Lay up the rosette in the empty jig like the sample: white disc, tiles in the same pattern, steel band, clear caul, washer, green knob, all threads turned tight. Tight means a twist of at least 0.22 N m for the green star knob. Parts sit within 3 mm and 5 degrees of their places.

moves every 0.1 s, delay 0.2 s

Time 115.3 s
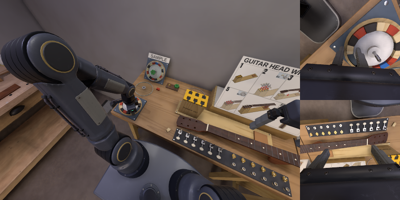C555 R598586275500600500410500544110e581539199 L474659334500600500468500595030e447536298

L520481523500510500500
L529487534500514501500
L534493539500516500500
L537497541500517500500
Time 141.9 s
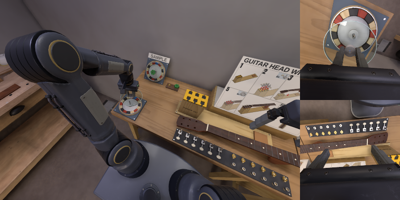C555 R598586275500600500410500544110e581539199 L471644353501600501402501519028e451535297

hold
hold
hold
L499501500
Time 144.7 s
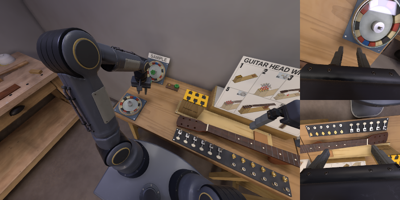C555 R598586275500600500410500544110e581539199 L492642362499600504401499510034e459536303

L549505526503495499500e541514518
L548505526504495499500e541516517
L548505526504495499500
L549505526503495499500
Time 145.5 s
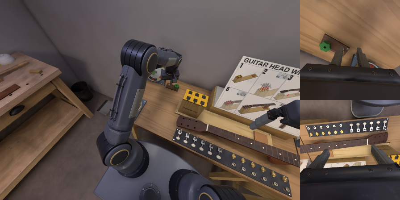C555 R598586275500600500410500544110e581539199 L536648386499599512400500495034e494551321

L501515517
L497508510
L498502503501500500500
hold
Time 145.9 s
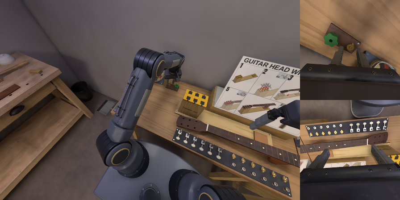C555 R598586275500600500410500544110e581539199 L540655395499599513400500493034e501562328

hold
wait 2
L498499500
hold
hold
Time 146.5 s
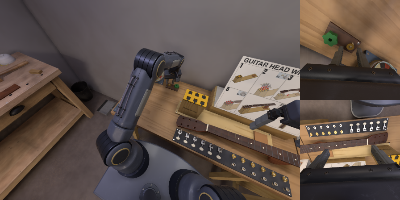C555 R598586275500600500410500544110e581539199 L540656396499599514400500493034e502562329

hold
L499508500
L499515500500500500466
L499512500
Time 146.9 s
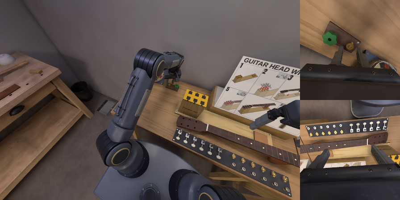C555 R598586275500600500410500544110e581539199 L540656396499599514400500493034e501562329

hold
hold
hold
hold
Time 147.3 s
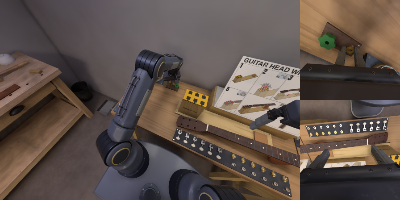C555 R598586275500600500410500544110e581539199 L540660396499599514400500493021e502564330

L499498499
L499492499
L498484497
L491477486500497500500
L482475474500493500500
L470478467499489500500
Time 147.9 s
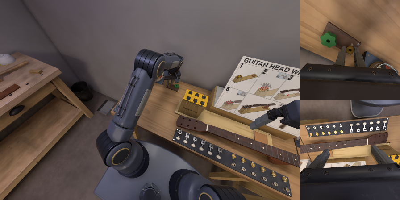C555 R598586275500600500410500544110e581539199 L539657396499599514400500493020e501562329

L459485466499486500500
L453491468499484500500
L450494469499482500500
L448496471499482500500
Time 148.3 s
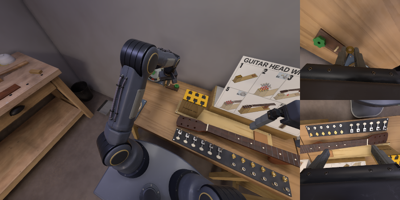C555 R598586275500600500410500544110e581539199 L527648383497599514403500478020e493549318

L447497471499482500500
L448498471499482501500
L448499472500482501500
L450499474500482501500
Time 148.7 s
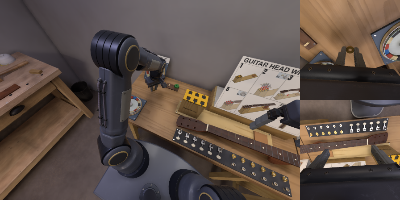C555 R598586275500600500410500544110e581539199 L505646370495599512412501453020e480539308

L451500474500482501500
L453501474500484501500
L456501476500485501500
L464503481500488501500
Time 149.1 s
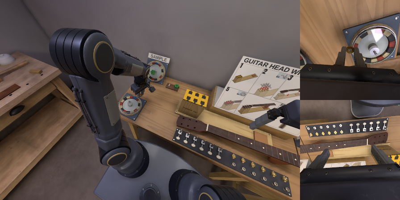C555 R598586275500600500410500544110e581539199 L483646358491599510428500430020e467534299

L476505486500491501500
L487503493
L496500498500499500500
hold
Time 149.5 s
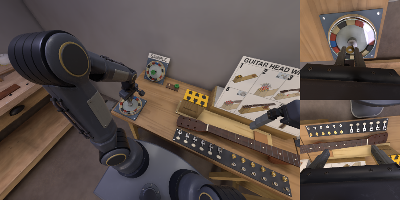C555 R598586275500600500410500544110e581539199 L468647350489599508443500418020e457533293

hold
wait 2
L500500500
hold
hold
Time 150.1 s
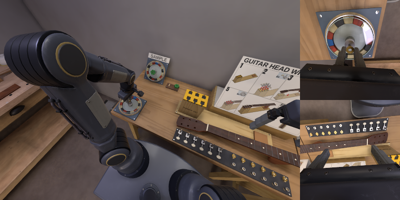C555 R598586275500600500410500544110e581539199 L467648349489599508443500418020e456533293

hold
L500500499
hold
L500502499
L500504499
L500509499
L500513499500500500514
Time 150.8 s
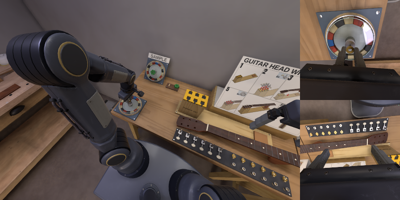C555 R598586275500600500410500544110e581539199 L468648349489599508443500418020e457533294

L500509500
L499503500
L499500499
hold
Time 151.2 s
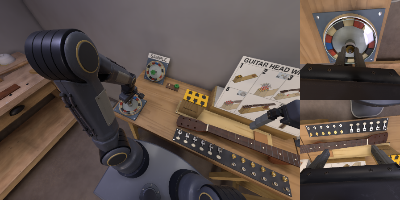C555 R598586275500600500410500544110e581539199 L468653349488599507443500418020e462534297

hold
L500497500
L500488500
L502481501500500500518
